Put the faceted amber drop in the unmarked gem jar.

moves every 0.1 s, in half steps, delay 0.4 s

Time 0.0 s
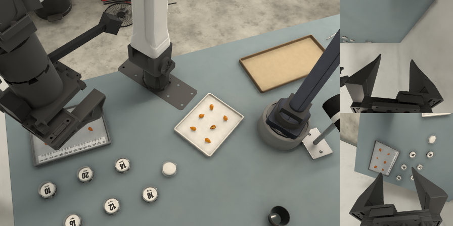C560 R463603315501600501579500439075 L571601230426554461536483408075

hold
R511506501498500504500
R529514501495500506500
R556524503490498511500
R578534505485498517460
R592540508480498522460
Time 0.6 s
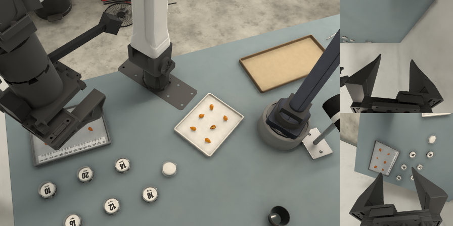C560 R463603315501600501579500439075 L571601230426554461536483408075

R597542512478500522460
R599544516478498522476
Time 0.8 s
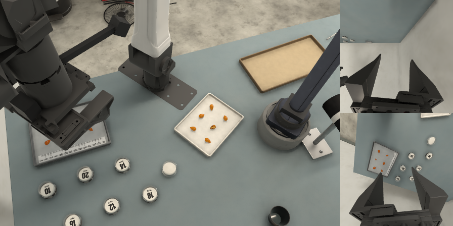C560 R467605315498600499579501439075 L571601230426554461536483408075

R601546517477498520500
R604548516475496519500
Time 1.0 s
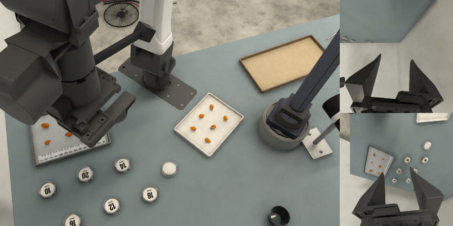C560 R475608315492599493580502440056 L571601230426554461536483408075

R602548515474496516500
R598546515474496516500
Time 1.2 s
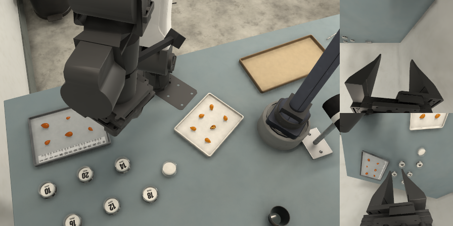C560 R485612316485598485580503440021 L571601230426554461536483408075

R594544518471494517500
R581542518474494516500
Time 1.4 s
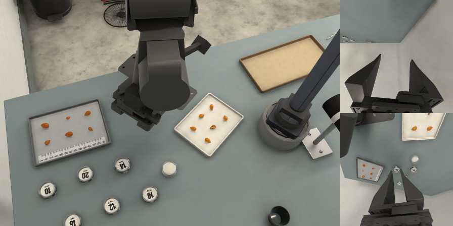C560 R496617318479595477580504441021 L571601230426554461536483408075

R563538518478494513500
R543530512484496510500
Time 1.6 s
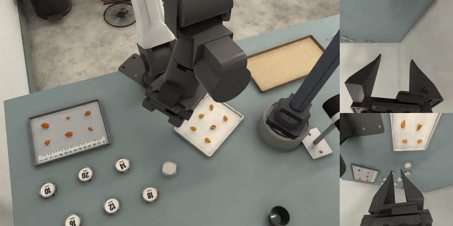C560 R506621319475592469581502441021 L571601230426554461536483408075

R530520508490498506500
R513512504494498504500
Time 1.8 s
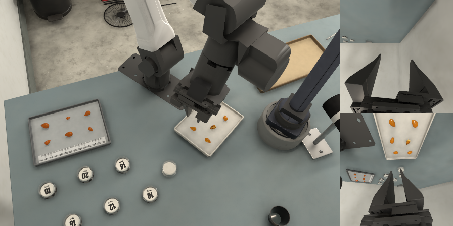C560 R516625321470586459582501442021 L571601230426554461536483408075

R506506501
hold
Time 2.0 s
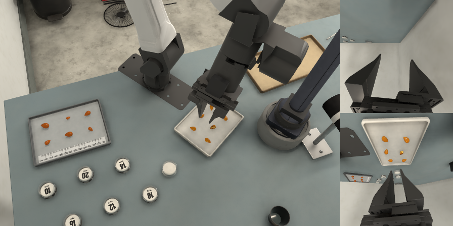C560 R522629322468582453583500444021 L571601230426554461536483408075

hold
hold
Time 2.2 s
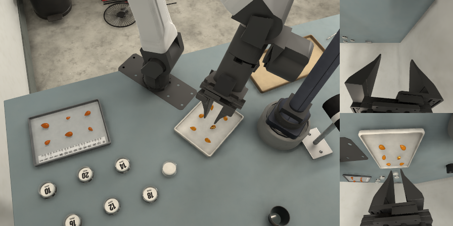C560 R524630323467580451583500444021 L571601230426554461536483408075

R507508499498500499500
R513514497497500496500
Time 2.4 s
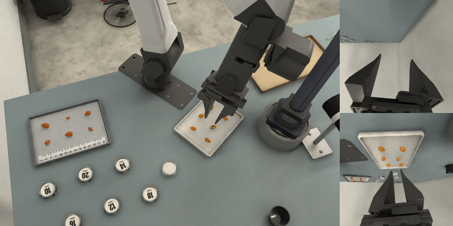C560 R524631323466580450583500444021 L571601230426554461536483408075

R511522496495500493500
R506526496493502492500
R503526499
R503522499496500498500
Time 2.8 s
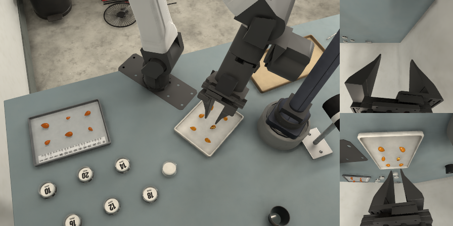C560 R525631323467580450583500444021 L571601230426554461536483408075

R503518499
R501514498
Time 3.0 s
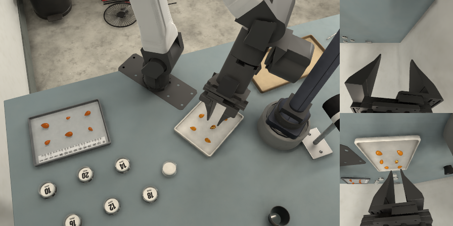C560 R526633323468580449583497444021 L571601230426554461536483408075

R501508498
hold
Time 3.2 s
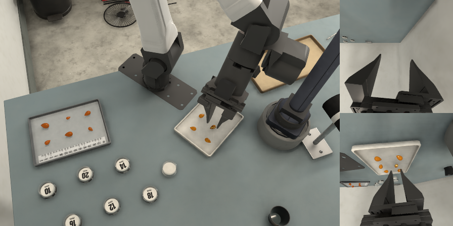C560 R526635323469580448582495444021 L571601230426554461536483408075

hold
hold
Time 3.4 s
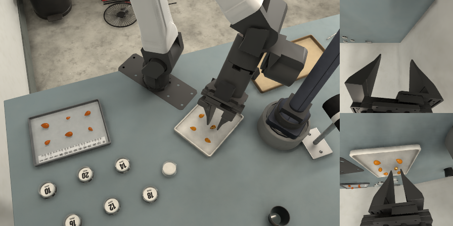C560 R526637323470579447583494444021 L571601230426554461536483408075

hold
R500502500500500500497
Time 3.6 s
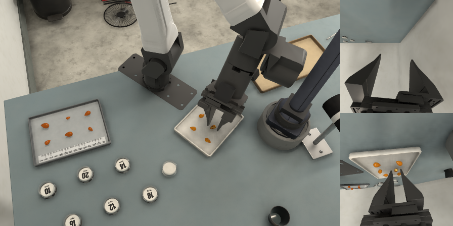C560 R527638322470579447583494444021 L571601230426554461536483408075

R500502500500500500496
R502502501498500499497
hold
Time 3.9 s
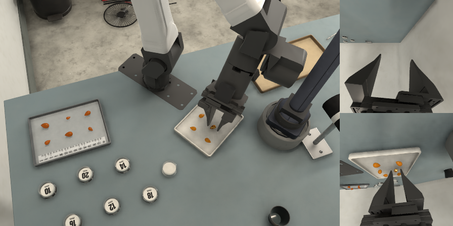C560 R527638322470579447583494444021 L571601230426554461536483408075

R501502498500500500497
hold
